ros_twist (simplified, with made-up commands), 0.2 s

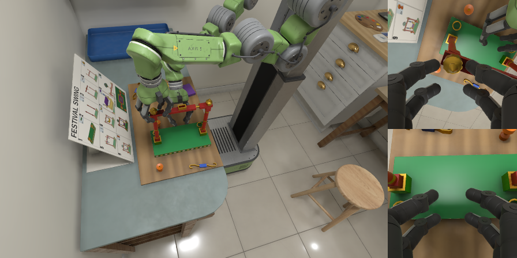R 450 180 88, 0 56 -83, 100 0 0, 34, tips 18 -25 146, 18 25 147, -18 25 146, -18 -25 146. L 555 247 263, 0 0 -100, -94 -33 0, 32, tips 19 24 147, 18 -24 147, -18 -24 147, -18 23 147. Base. Camera 579 673 813, -21 -51 -84, -96 27 8

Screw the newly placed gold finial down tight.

right_twist: {linear: {x: 0.001, y: 0.002, z: 0.000}, angular: {x: 0.00, y: 0.00, z: 0.00}}
right_gripper: {position: 0.034}
right_thumb: {thumb_x: 0.000, thumb_y: 0.000, thumb_z: 0.000}
right_index: {index_x: 0.000, index_y: 0.000, index_z: 0.000}
right_middle: {middle_x: 0.000, middle_y: 0.000, middle_z: 0.000}
right_ring: {ring_x: 0.000, ring_y: 0.000, ring_z: 0.000}
left_twist: {linear: {x: -0.030, y: -0.022, z: 0.001}, angular: {x: 0.00, y: 0.00, z: 2.21}}
left_gripper: {position: 0.033}
left_thumb: {thumb_x: 0.000, thumb_y: 0.000, thumb_z: 0.000}
left_index: {index_x: 0.000, index_y: 0.000, index_z: 0.000}
left_middle: {middle_x: 0.000, middle_y: 0.000, middle_z: 0.000}
left_ring: {ring_x: 0.000, ring_y: 0.000, ring_z: 0.000}
cmd_vel: {linear: {x: 0.000, y: 0.000}, angular: {z: 0.00}}
